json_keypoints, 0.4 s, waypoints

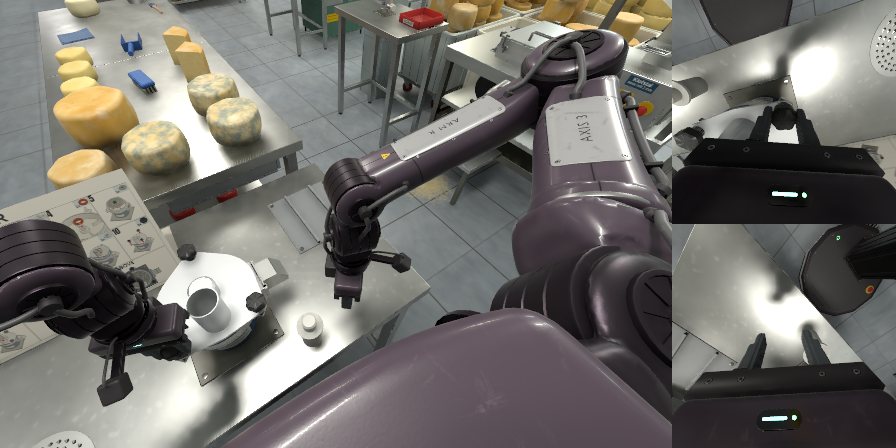R 325 -209 141, 0 1 -100, -76 65 0, 52. L 386 117 183, 0 0 -100, 35 94 0, 33. Base. Camera 118 -42 709, 51 -34 -79, -55 -84 0
{"right": {"points": [324.5, -209.8, 261.4, 352.1, -232.3, 141.3, 297.4, -186.1, 141.5]}, "left": {"points": [386.1, 117.6, 303.0, 395.4, 142.3, 182.9, 376.9, 92.4, 183.0]}, "base": [0.0, 0.0, 0.000]}

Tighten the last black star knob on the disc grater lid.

{"right": {"points": [325.0, -209.1, 261.3, 352.2, -232.5, 141.3, 297.4, -186.3, 141.3]}, "left": {"points": [386.3, 117.3, 302.9, 392.3, 125.2, 182.9, 380.0, 109.4, 182.9]}, "base": [0.6, 0.5, 0.001]}
